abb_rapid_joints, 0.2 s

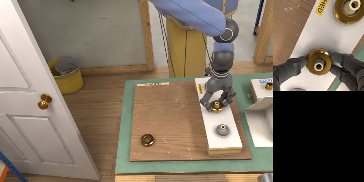R joints -49 137 35 111 -58 19 58, 719 -372 978, 0 0 -100, -1 100 0, 48, tips 0 -36 176, 15 34 178, -15 36 178. Torso joints 677. Base. Camera 1328 -889 1880, -68 19 -71, 39 91 -13
MoveAbsJ [-49.1,136.9,35.3,110.6,-58.2,18.6,58.3], vmax, fine, tool0;
g_MoveTo 48.1;
Set_thumb [0.0,-35.8,176.2];
Set_index [15.2,34.0,177.5];
Set_middle [-15.2,35.7,177.6];
Set_torso [676.6];
Set_base [0.0,0.0,0.0];

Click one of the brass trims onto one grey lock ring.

MoveAbsJ [-49.8,136.9,35.2,110.5,-57.7,18.2,58.3], vmax, fine, tool0;
g_MoveTo 33.1;
Set_thumb [0.0,-0.4,162.4];
Set_index [15.2,8.4,169.4];
Set_middle [-15.2,9.0,169.8];
